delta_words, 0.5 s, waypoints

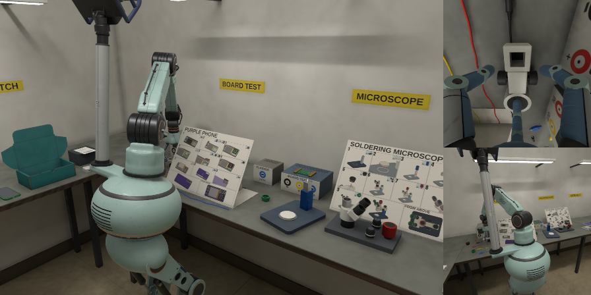R -264 634 1776, 0 100 -1, 93 0 36, 86, tips 0 -51 147, 44 26 146, -44 26 147. Base. Camera 686, 0 31 95, 100 1 0

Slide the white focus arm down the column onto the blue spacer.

R left 1 down 28 tipaway 0 open 1t500500500i500500500m500500500 B500500500
